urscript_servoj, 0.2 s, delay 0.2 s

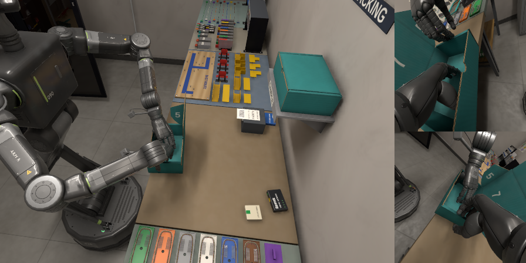R joints 62 36 -65 80 98 -73 -60, 483 -131 942, 0 -1 -100, -7 100 -1, 29, tips 15 24 125, 21 67 125, 5 68 125, -12 70 121, -28 72 109. L joints 76 32 -107 98 53 -34 32, 449 26 866, 1 -1 -100, -60 80 -1, 92, tips 16 4 125, 21 -103 125, 4 -104 125, -13 -103 122, -28 -102 103. Torso joints 371. Base. Camera 685 -681 1733, -7 69 -72, 99 12 2
servoj([1.0786, 0.6348, -1.1297, 1.3889, 1.7082, -1.2799, -1.0500]) # right
rq_move(178) # right
set_thumb([0.015, 0.024, 0.125]) # right
set_index([0.021, 0.067, 0.125]) # right
set_middle([0.005, 0.068, 0.125]) # right
set_ring([-0.012, 0.070, 0.121]) # right
set_little([-0.028, 0.072, 0.109]) # right
servoj([1.3286, 0.5500, -1.8649, 1.7092, 0.9278, -0.5887, 0.5607]) # left
rq_move(11) # left
set_thumb([0.016, 0.004, 0.125]) # left
set_index([0.021, -0.103, 0.125]) # left
set_middle([0.004, -0.104, 0.125]) # left
set_ring([-0.013, -0.103, 0.122]) # left
set_little([-0.028, -0.102, 0.103]) # left
set_torso([0.371])
set_base([0.000, 0.000, 0.0000])

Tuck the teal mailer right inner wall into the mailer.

servoj([1.0681, 0.6223, -1.1502, 1.3602, 1.6829, -1.2803, -1.0602]) # right
rq_move(165) # right
set_thumb([0.015, 0.024, 0.124]) # right
set_index([0.021, 0.074, 0.126]) # right
set_middle([0.003, 0.071, 0.126]) # right
set_ring([-0.012, 0.071, 0.121]) # right
set_little([-0.028, 0.071, 0.109]) # right
servoj([1.3190, 0.5456, -1.8723, 1.6985, 0.9309, -0.5867, 0.5581]) # left
rq_move(13) # left
set_thumb([0.018, 0.005, 0.125]) # left
set_index([0.021, -0.103, 0.126]) # left
set_middle([0.005, -0.100, 0.126]) # left
set_torso([0.370])
